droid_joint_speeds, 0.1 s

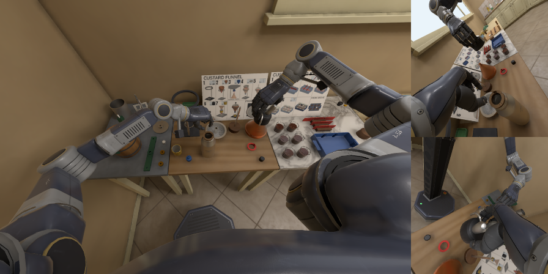R joints 65 88 -89 67 124 -98 -101, 449 -357 325, 0 0 -100, -26 97 0, 58, tips 14 12 125, 22 85 125, 4 84 126, -13 73 122, -28 76 109. L joints 21 63 -82 83 87 -45 -37, 480 -107 261, 9 -27 -96, -9 96 -28, 9, tips 15 -29 124, 15 -63 125, 6 -44 74, -10 -40 66, -21 -39 60. Torso joints 720. Base. Head -13 57. Camera 103 -17 768, 53 -12 -84, -22 -98 0

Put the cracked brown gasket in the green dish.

[0.00, 0.00, 0.00, 0.00, 0.00, 0.00, 0.00, 0.55, 0.000, 0.000, 0.000, 0.000, 0.000, 0.000, 0.000, 0.000, 0.000, 0.000, 0.000, 0.000, 0.000, 0.000, 0.000, -0.18, 0.10, -0.17, 0.14, -0.49, 0.13, 0.00, 0.90, 0.000, 0.000, 0.000, 0.000, 0.000, 0.000, 0.000, 0.000, 0.000, 0.000, 0.000, 0.000, 0.000, 0.000, 0.000, 0.000, 0.000, 0.000, 0.00, 0.00, 0.00]
